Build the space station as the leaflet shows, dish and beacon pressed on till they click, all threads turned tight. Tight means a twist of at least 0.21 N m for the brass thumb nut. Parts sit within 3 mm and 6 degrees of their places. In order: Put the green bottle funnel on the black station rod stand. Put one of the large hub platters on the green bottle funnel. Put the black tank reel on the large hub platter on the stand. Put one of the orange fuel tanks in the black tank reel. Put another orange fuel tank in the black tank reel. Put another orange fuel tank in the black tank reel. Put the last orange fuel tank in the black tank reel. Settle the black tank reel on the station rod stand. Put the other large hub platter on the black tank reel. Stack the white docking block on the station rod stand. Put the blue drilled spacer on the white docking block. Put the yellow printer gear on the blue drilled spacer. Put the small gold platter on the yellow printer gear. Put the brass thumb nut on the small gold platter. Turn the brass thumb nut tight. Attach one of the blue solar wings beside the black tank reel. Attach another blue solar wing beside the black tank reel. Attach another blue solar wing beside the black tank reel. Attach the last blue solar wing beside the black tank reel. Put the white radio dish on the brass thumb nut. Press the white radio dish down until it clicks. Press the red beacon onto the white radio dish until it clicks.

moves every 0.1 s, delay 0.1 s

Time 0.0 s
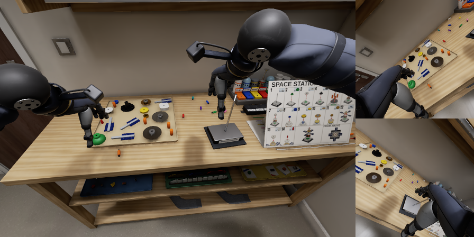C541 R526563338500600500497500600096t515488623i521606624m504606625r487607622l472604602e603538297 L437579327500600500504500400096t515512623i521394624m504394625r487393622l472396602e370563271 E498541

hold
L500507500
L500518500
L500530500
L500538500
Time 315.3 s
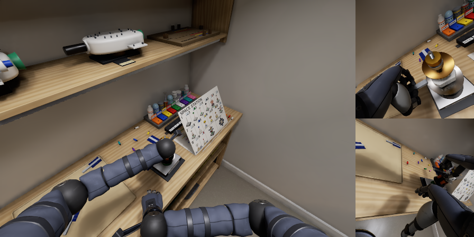C541 R470669298500600500468500595096t515488623i521606624m504606625r487607622l472604602e559624281 L469657352504600506582500443002t518466606i519443608m507455562r490458556l478459551e422610289 E498541

L502499502
L503500505501500501500
L505500507
L506500508
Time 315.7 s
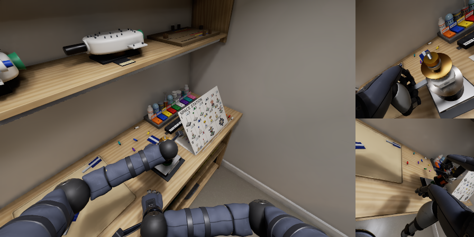C541 R470669298500600500468500595096t515488623i521606624m504606625r487607622l472604602e559624281 L469657354499600509582506443002t518466606i519443608m507455562r490458556l478459551e423609290 E498541

L507500509
L507499509
L507499508
L506500507t500498499i500504498r500499500l500499500
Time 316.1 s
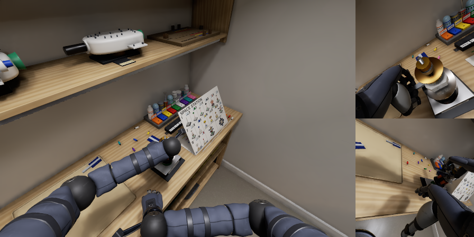C541 R470669298500600500468500595096t515488623i521606624m504606625r487607622l472604602e559624281 L472657357499600509582506443002t518466606i519443608m507455562r490458556l478459551e427609292 E498541

L504500504500499500500t500499500i500501500l500499500
Lt500501500i500499500r500501500l500501500
Lt500502500i500498500r500501500l500501500
Lt500504500i500497499
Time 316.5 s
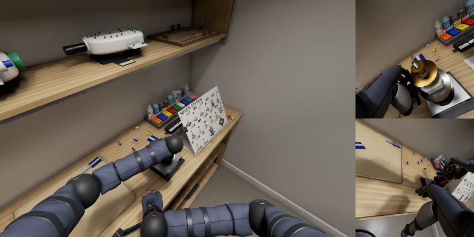C541 R470669298500600500468500595096t515488623i521606624m504606625r487607622l472604602e559624281 L474657359499600509582506444003t518466606i519442608m507455562r490458556l478458551e430608293 E498541

L500500500t500505500i500496500
Li499494500m500501505r500501502l501500503
Lt500501500m500502507r500501506l501501503
L500498500m500502507r500501505l501501506
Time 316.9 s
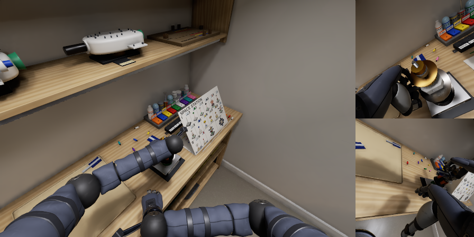C541 R470669298500600500468500595096t515488623i521606624m504606625r487607622l472604602e559624281 L474657359499600509582506444010t518472606i519438608m507455563r490459557l478459552e430608293 E498541

L500492500m500500506
L500485500m500500505r500500502
L500482500r500500502l500500502
L500484500r500500502
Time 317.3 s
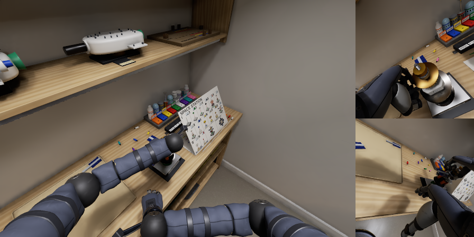C541 R470669298500600500468500595096t515488623i521606624m504606625r487607622l472604602e559624281 L474654359499600509582506444010t518471606i518435608m507456572r490460562l478460557e430607293 E498541

L500491500r500500502
Lr500500502l501500501
Lr500500502
hold
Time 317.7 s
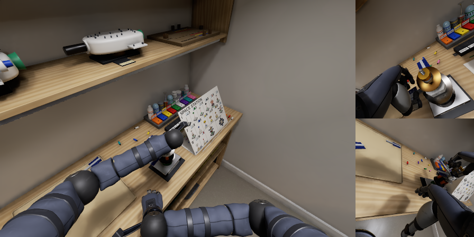C541 R470669298500600500468500595096t515488623i521606624m504606625r487607622l472604602e559624281 L474649359499600509582506444010t518471606i518435608m507457574r490460565l479460559e429606294 E498541

L500500498500501500500
L497497488499506500500
L494494476498511500500e474501493
L491491464498516500500e463501488
L489489457498520500500e458500484
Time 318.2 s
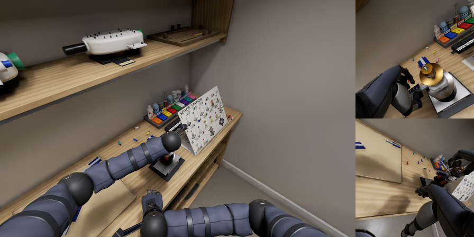C541 R470669298500600500468500595096t515488623i521606624m504606625r487607622l472604602e559624281 L473648354500600507577505437010t518471606i518435608m507457574r490460566l479460559e423606292 E498541

L489489452497522500500e457498482
L489489452496523501500
L489489453496522501500
L490489456497521501500
